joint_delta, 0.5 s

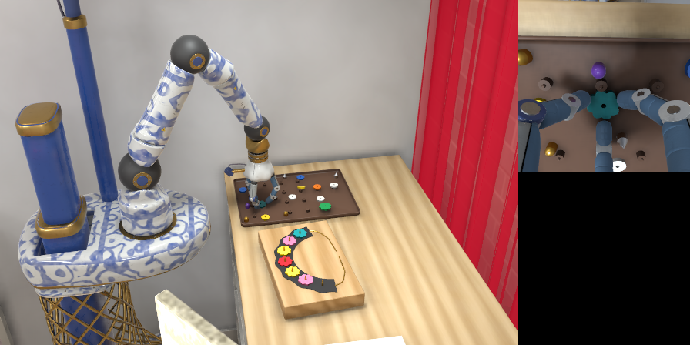R joints -11 23 13 128 -10 29 -31, 390 134 862, 0 0 -100, 47 88 1, 32, tips 0 -24 146, 21 12 146, -21 12 146. Torso joints 522. Base. Camera 245 -1366 1871, 8 85 -52, 99 -12 -4

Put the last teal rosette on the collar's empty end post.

R500500500500500500500484t500508500i492495500m508496500
